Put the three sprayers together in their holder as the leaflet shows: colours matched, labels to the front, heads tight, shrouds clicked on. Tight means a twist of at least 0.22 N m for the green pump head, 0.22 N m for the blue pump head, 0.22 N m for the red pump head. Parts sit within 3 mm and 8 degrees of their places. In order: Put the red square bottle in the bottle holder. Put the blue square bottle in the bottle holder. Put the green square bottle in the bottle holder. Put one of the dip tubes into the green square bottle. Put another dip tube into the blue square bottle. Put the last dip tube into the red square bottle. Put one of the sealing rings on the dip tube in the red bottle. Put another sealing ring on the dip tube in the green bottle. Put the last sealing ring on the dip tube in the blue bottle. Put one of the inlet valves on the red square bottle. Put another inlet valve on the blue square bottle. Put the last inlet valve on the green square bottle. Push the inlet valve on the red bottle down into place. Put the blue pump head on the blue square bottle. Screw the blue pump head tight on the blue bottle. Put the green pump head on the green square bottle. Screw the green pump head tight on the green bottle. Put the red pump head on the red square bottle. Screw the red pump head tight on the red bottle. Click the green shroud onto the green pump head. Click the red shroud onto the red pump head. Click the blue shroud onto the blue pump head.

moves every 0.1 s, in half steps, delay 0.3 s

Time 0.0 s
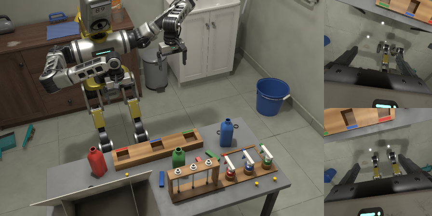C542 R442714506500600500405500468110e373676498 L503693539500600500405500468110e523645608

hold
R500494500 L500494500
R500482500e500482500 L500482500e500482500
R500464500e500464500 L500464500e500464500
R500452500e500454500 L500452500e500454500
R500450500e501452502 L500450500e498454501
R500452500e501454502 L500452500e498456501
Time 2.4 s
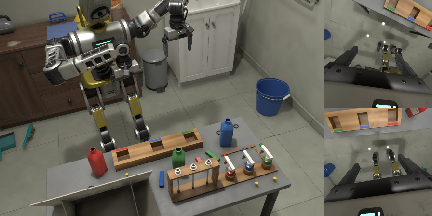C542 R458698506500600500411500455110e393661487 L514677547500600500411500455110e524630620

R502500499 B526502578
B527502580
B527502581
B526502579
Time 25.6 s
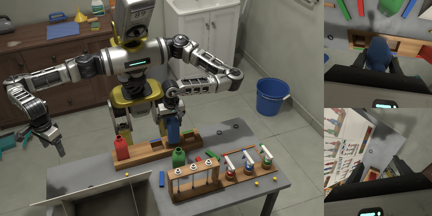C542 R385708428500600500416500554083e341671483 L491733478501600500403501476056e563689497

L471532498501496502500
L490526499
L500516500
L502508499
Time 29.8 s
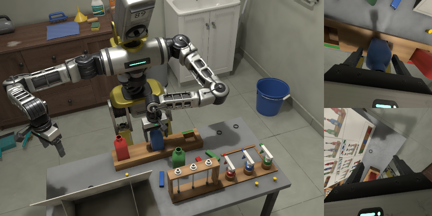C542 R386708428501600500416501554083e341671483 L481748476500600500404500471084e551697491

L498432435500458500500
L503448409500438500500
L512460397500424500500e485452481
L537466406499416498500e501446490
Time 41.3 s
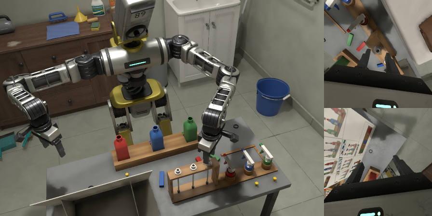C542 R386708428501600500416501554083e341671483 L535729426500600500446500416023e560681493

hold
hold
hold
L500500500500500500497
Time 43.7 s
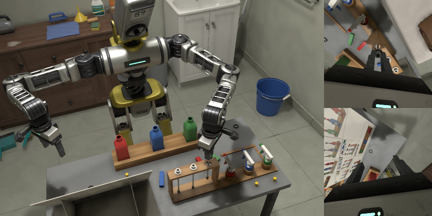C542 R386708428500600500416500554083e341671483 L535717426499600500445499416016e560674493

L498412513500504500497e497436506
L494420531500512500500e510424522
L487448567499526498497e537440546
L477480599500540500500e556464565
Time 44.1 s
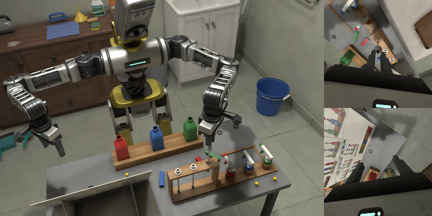C542 R386708428501600500416501554083e341671483 L534697427499600500444499417012e559663492

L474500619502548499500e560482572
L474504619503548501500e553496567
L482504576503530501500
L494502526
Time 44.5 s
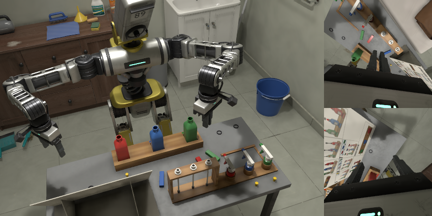C542 R386708428501600500416501554083e341671482 L531690443500600499428499431009e569654505

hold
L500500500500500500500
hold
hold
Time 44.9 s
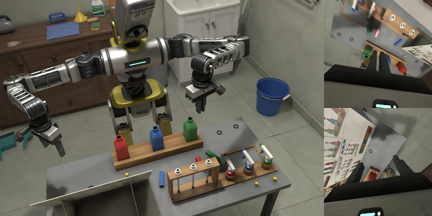C542 R386708428501600500416501554083e341671483 L528691456500600499417500445009e573654510

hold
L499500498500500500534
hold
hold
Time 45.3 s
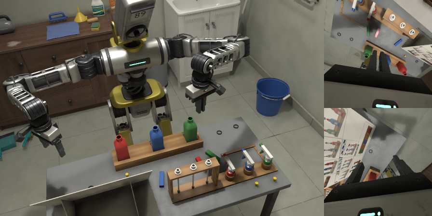C542 R386708428501600500416501554083e341671483 L528690456500600499416500445009e573654510

hold
L501504497
L503514489500498500500
L505528477500494500500
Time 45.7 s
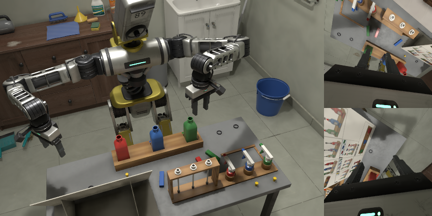C542 R386708428501600500416501554083e341671483 L528690456500600499416500445043e573654510

L509548458500490500500
L511566446500488500500
L514578435500486500500
L516582430500484500500
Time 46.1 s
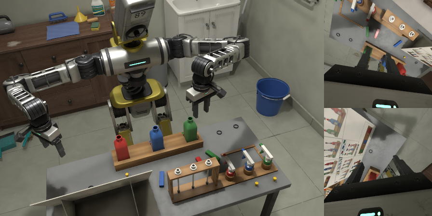C542 R386708428501600500416501554083e341671483 L529695452500600499418500443043e572656507

L516582430500484500500e472532461
L514576435500484500500e469526465
L512564448500488500500
L509548458497490499500
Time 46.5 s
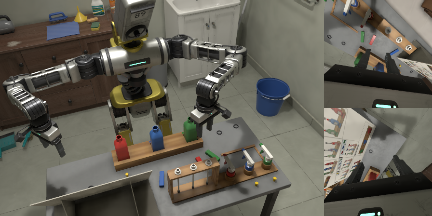C542 R386708428500600500416501554083e341671483 L532711438500600500425500434043e567664499

L505530472497494499500
L503518485500496500500
L502510492500498500500
L502506495
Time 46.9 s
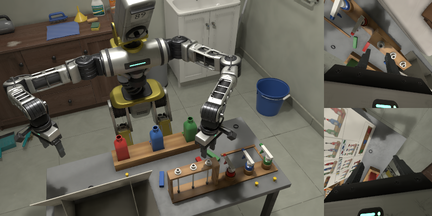C542 R386708428500600500416501554083e342672482 L534724427500600500431500427043e561669494

hold
hold
hold
L502510499500500500496
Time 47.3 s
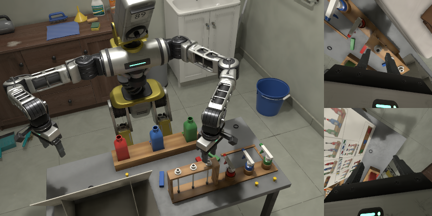C542 R386708428501600500416501554083e342672482 L535726426500600500432500427043e560669493

L502520499500500500487
L500530500
L500532500500500500492
L501526502
L500516500
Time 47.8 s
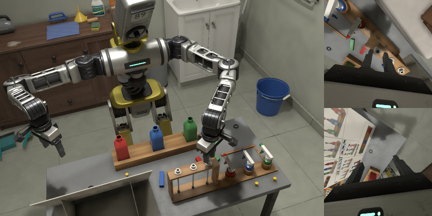C542 R386708428501600500416501554083e342672482 L535729426500600500432500427030e560671493

L500508500
hold
hold
hold
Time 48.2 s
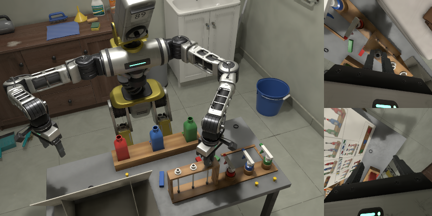C542 R386708428501600500416501554083e342672482 L535733426500600500432500427022e560673493

L500500500500500500497
L500500500500500500509
L500500500500500500497
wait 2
L500500500500500500497
hold
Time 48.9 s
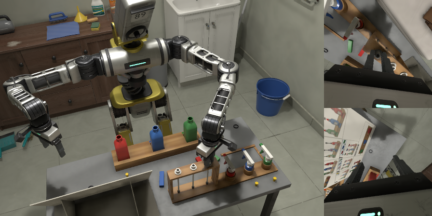C542 R386708428501600500416501554083e342672482 L535734426500600500432500427017e560673493

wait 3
L500482500
L500460500
L500434500
L500418500e497460499
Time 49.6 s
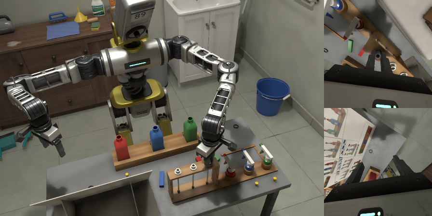C542 R386708428501600500416501554083e342672482 L535731426500600500432500427016e560673493

L500410500e495454498
L500408500e492456498
L500410500e488456500
L498410501
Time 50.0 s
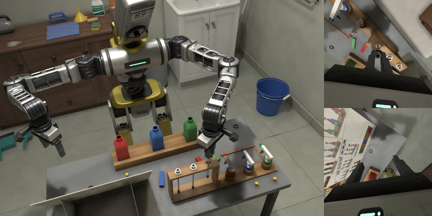C542 R386708428501600500416501554083e341671483 L535716426500600500432500427016e560665493

L496412514500504500500
L493420533500512500500
L486450569500528500500
L477482599500540500500e558490559
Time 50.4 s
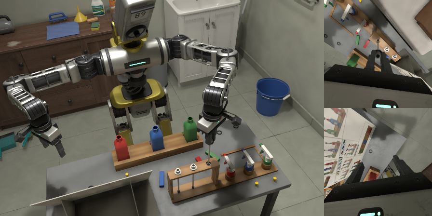C542 R385708428501600500416501554083e341671482 L534695428500600500430500428016e558656493

L473500617500546500500
L472504623501548502500
L472502623503550501500
L473504620503548501500
